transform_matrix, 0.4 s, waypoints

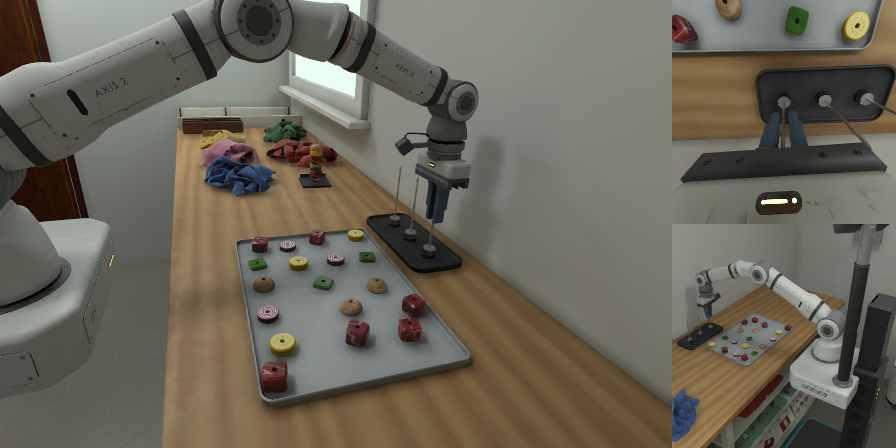R 776 48 102, 0 -1 -100, -5 100 -1, 13. Base. Camera 334 -575 412, 31 85 -42, 94 -33 4
matrix: -0.999 -0.045 0.003 0.776 -0.045 0.999 -0.008 0.048 -0.003 -0.008 -1.000 0.102; gripper: 0.013
base: 0.000 0.000 0.000

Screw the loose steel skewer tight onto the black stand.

matrix: -0.634 -0.773 0.002 0.776 -0.773 0.634 -0.009 0.049 0.005 -0.008 -1.000 0.102
